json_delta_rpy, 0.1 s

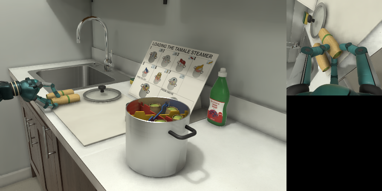R 440 -170 33, 49 -66 -57, -34 46 -82, 31, tips 0 -23 152, 21 12 152, -21 12 152. Camera -593 -561 449, 94 0 -35, 1 -100 2

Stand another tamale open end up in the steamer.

{"arm": {"position": {"x": 0.8, "y": -1.1, "z": 7.1}, "grip": 0.10, "middle": {"middle_x": 0.2, "middle_y": 0.3, "middle_z": 1.0}}}
